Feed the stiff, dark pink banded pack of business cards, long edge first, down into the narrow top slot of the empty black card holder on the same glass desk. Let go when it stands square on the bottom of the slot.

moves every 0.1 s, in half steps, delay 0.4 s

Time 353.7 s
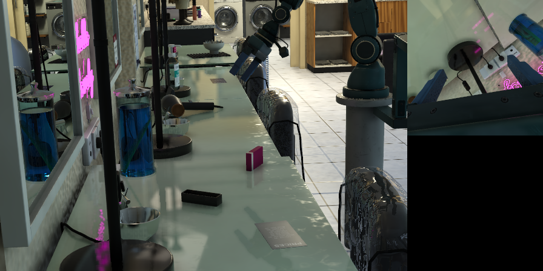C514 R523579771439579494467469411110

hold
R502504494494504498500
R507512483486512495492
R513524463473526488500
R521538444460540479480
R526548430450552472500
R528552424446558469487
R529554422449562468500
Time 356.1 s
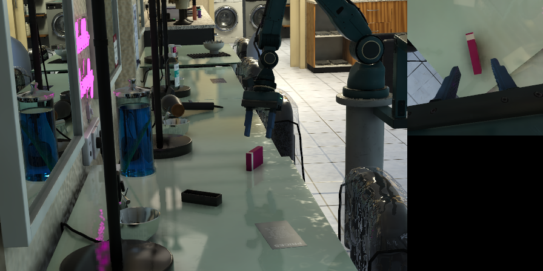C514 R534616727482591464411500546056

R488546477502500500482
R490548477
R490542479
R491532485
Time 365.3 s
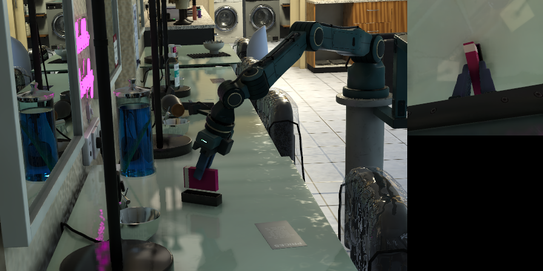C514 R492621649465592519547500588015

R500520500
R500516500
R498510500
hold
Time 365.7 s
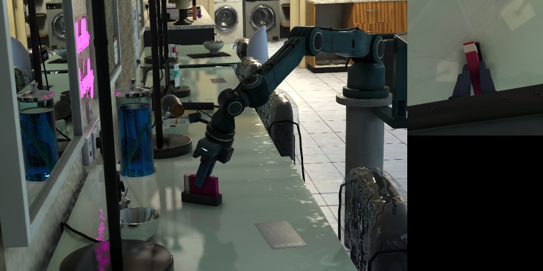C514 R492626649465592519547500588015

hold
R500504500500500500532
hold
hold
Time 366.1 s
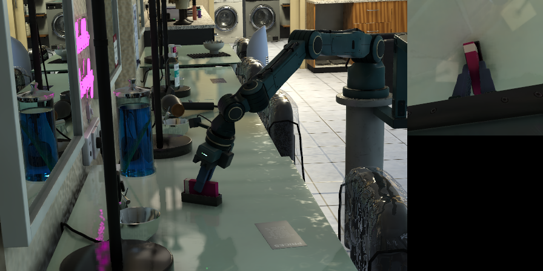C514 R492629649464592519547500588015

hold
hold
R500500500
hold
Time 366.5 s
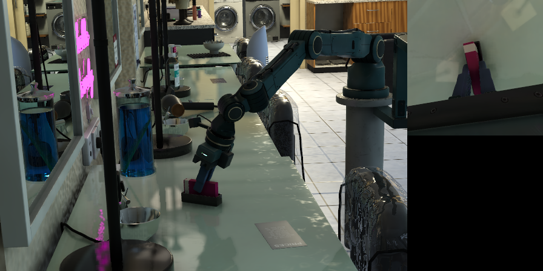C514 R492629649464592519547500588015

R504486498
R508468497
R519444490
R531428485
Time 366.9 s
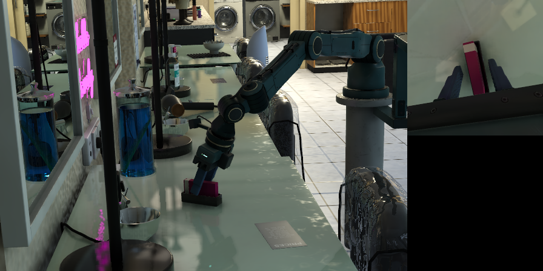C514 R492629649464592519547500588047

R544418476
R551416472
R546430476
R534452483
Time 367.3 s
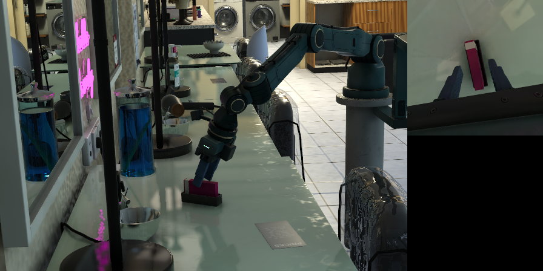C514 R494622648464592519547500588047

R519476492
R508490497
hold
hold
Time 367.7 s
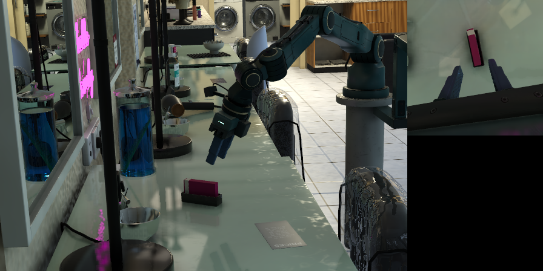C514 R502609644464591519547501588047

hold
hold
hold
hold
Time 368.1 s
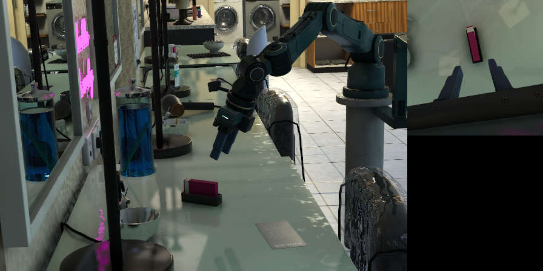C514 R505605643464592519547500588047

hold
hold
hold
hold
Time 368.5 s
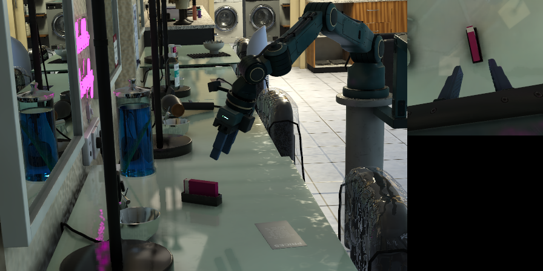C514 R504606643464592519547500588047

hold
hold
hold
hold
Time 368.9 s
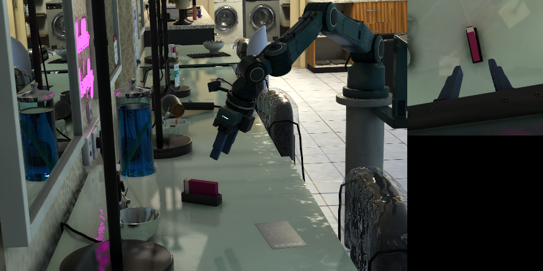C514 R504606643464592519547500588047

hold
hold
hold
hold
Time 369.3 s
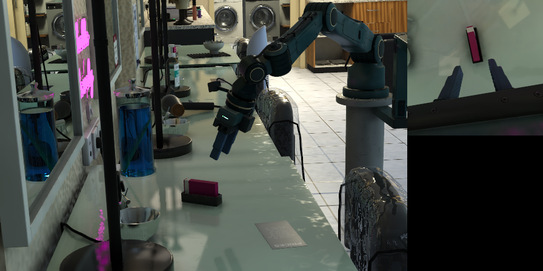C514 R504606643464592519547500588047

done
